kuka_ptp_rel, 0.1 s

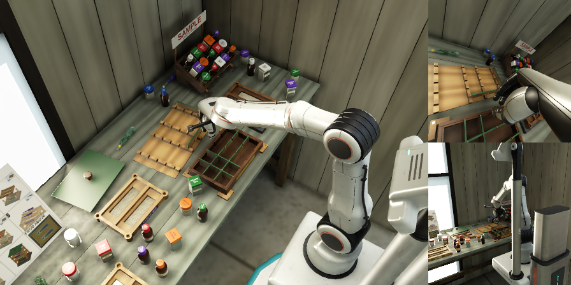R joints 9 6 117 -55 34 58, 623 -148 124, 4 -5 -100, 76 -65 6, 13, tips 21 49 177, 34 84 178, 9 84 178, -14 57 94, -30 55 85. Torso joints 447. Base. Camera 60 653 1288, 35 -52 -78, -83 -55 -1

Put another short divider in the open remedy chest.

PTP_REL {A1 1.15, A2 0.63, A3 -0.81, A4 5.19, A5 -2.43, A6 -7.02}
GRIP(13.5)
